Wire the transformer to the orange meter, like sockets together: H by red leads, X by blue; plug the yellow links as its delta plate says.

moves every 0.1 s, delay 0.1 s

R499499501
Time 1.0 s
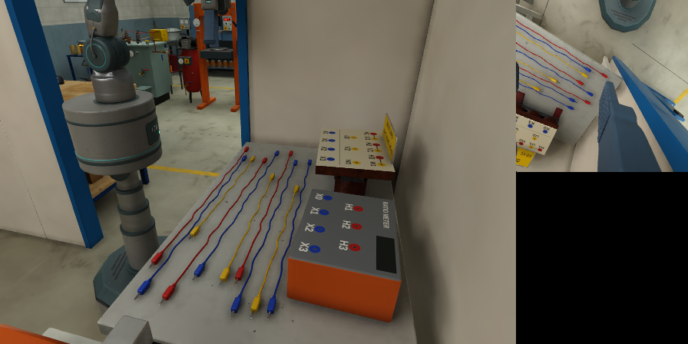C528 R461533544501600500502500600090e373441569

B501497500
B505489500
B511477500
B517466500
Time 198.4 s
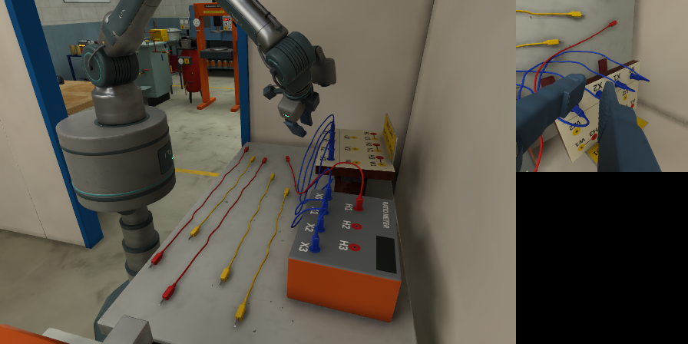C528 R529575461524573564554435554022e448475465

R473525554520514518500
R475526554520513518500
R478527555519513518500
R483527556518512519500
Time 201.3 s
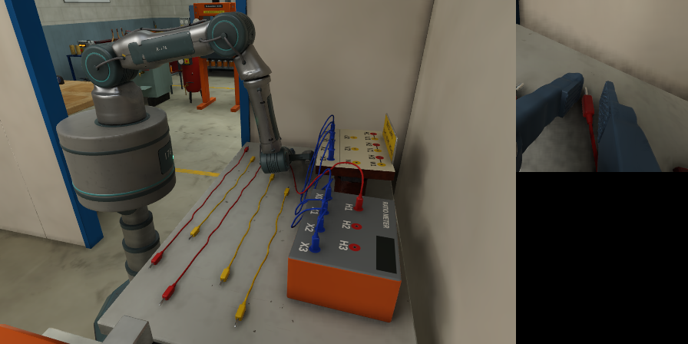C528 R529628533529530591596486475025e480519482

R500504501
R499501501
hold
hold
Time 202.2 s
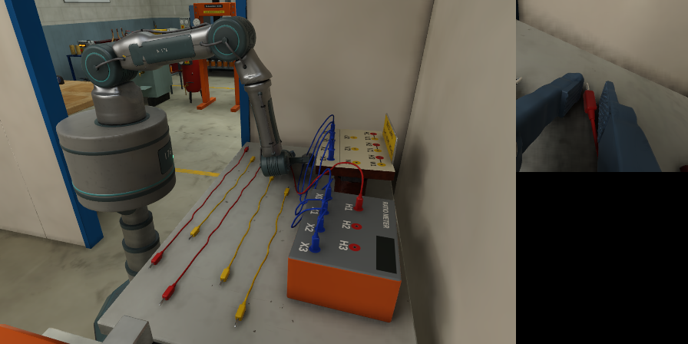C528 R530630533529529591596486475025e480522482

hold
hold
hold
hold
R497490501
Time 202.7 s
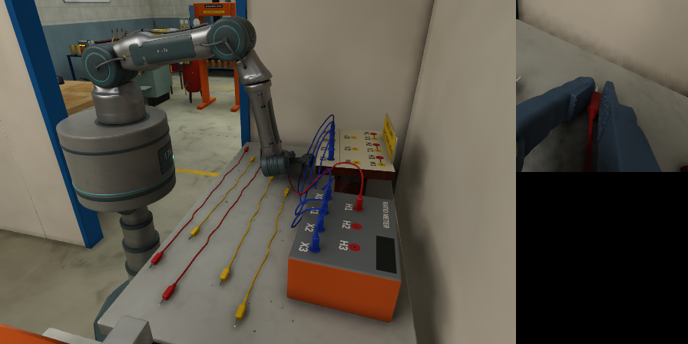C528 R530630533529529591596486474011e480522482

R494479501
R489466503499498499500
R482458506498496498500
R476451510494489497500
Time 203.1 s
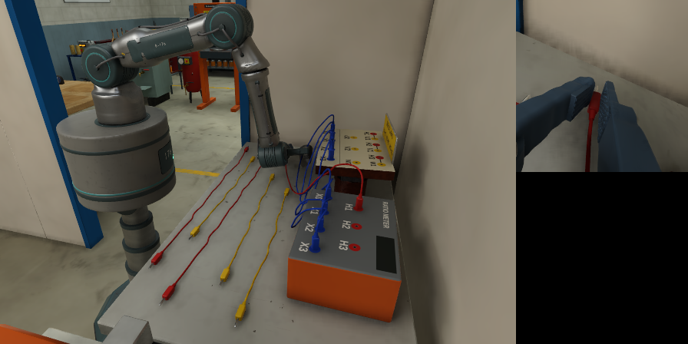C528 R527621534528530591596485476011e479514483

R473446512491483495500
R479444511488479494500
R490446509486479493500
R507450505484479492500
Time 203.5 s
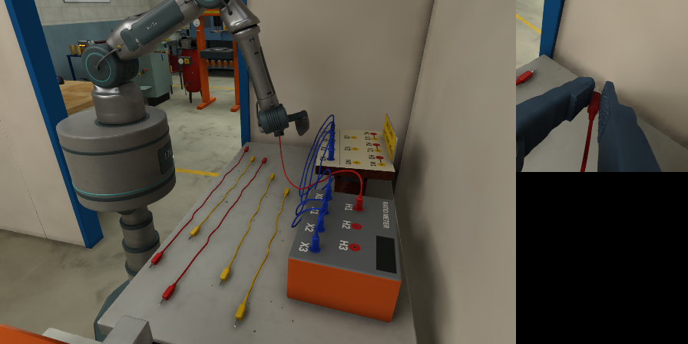C528 R518599538510542590597476500011e470491488

R523455501482479491500
R535461496481479490500
R541466492480479489500
R544471489479481488500
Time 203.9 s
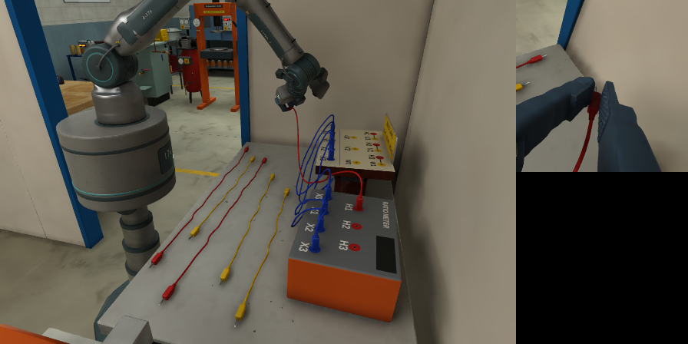C528 R528582537491564576588470536011e463478497

R545474487478482487500
R546476484478483485500
R548477481477484484500
R548478478477486484500
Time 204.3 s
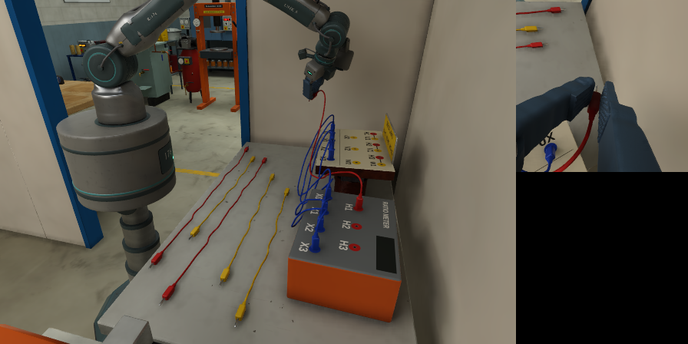C528 R547571531489586549569471566011e465480504

R548479476477487483500
R549480471478488482500
R549483468478488482500
R548493465480490482500
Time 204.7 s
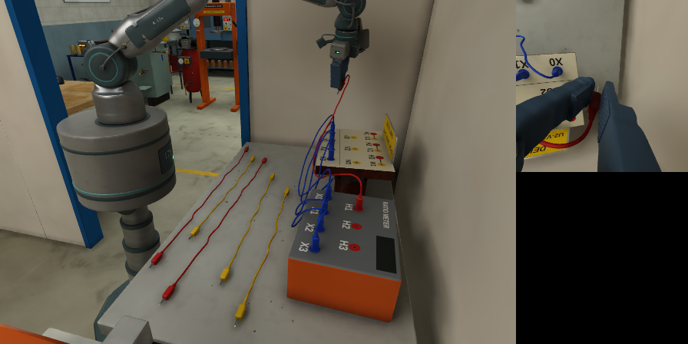C528 R567563520504598518550483585011e469485509

R545505464482491483500
R537523467484492485500
R528538473487494487500
R516546483492497492500
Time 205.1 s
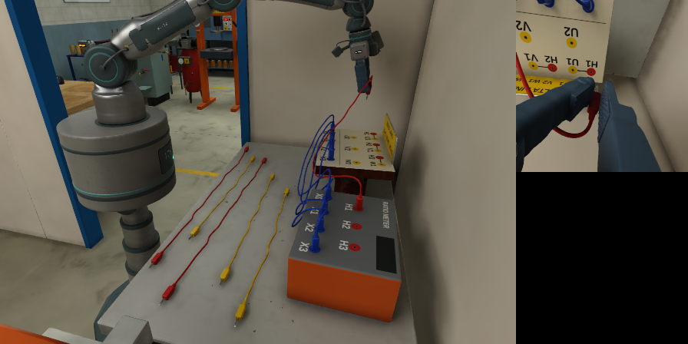C528 R585567506524597495537496593011e474493510

R507545491497499496500
R501538496
R499528497
R498516499
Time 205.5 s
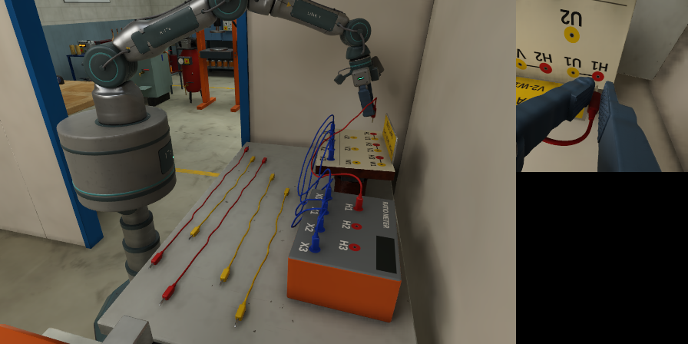C528 R588584503529595491535498594011e477498509

R498510500
R498505500
R498501500
hold
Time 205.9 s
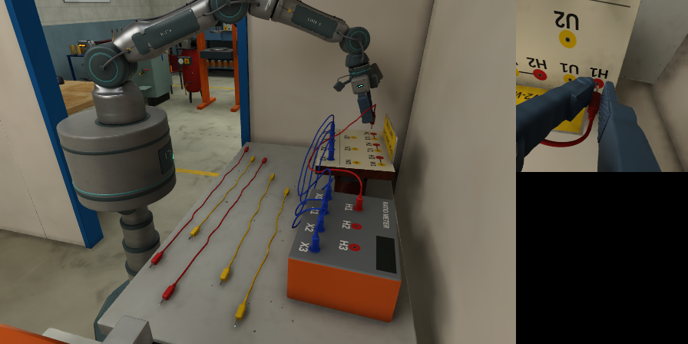C528 R589588502529595491535498594011e477500509

hold
hold
hold
R498499499
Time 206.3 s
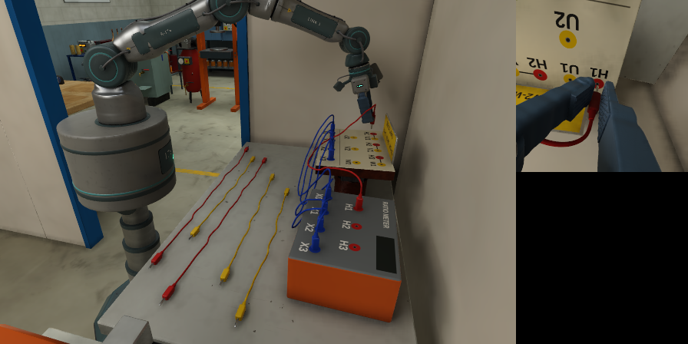C528 R588588502529595491535498594011e477500509

hold
hold
hold
R500504499
R502508499
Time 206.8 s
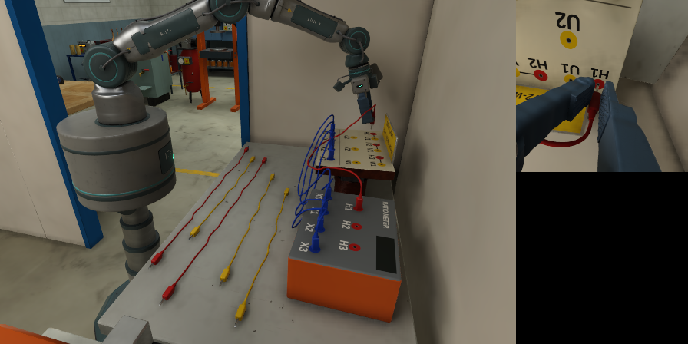C528 R588588502529595491535498594011e477500509

R504509499
R504506499
R501504499
R498503500
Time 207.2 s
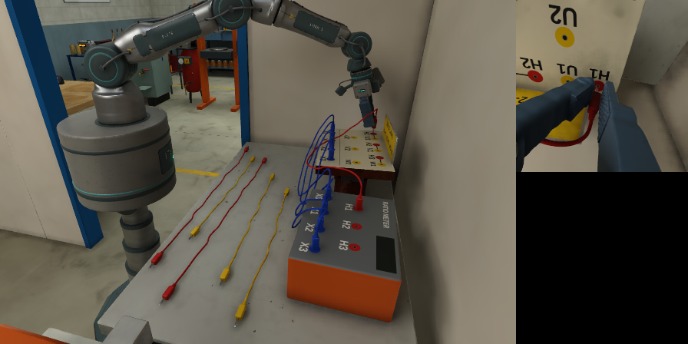C528 R590592502529595491535498594011e479505509

R497504500
R497506500
R497505500
hold
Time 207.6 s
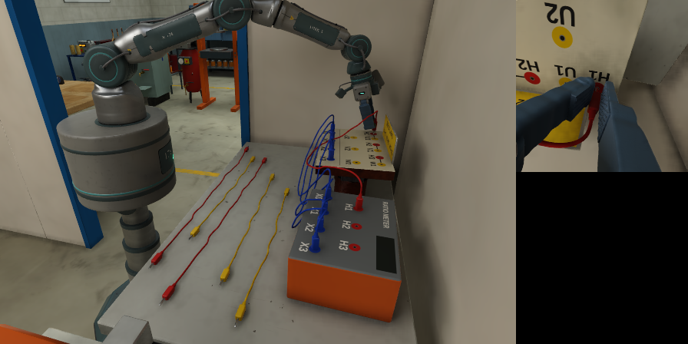C528 R590593502530595491535498594011e479505509

hold
R498505499
R499505499
R499505499
